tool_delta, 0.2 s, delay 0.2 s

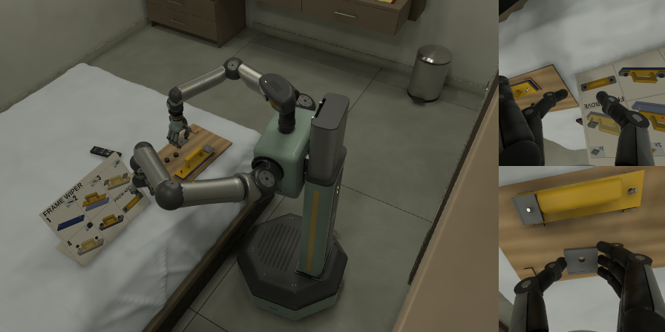R -393 1525 1670, -2 100 -1, -66 -2 -75, 45, tips 0 -32 145, 23 31 147, 0 31 146, -23 31 146. L -493 1450 1279, -13 96 24, -87 0 -50, 44, tips 0 32 145, 23 -102 129, 0 -30 146, -23 -102 129. Base. Camera 1648, -2 72 70, 100 3 0

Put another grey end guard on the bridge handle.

R536540501500501430485t500512497i500493499m500492499r500492499 L501500500500500500501t500500500i500500500m500499500r500500500 B500500500
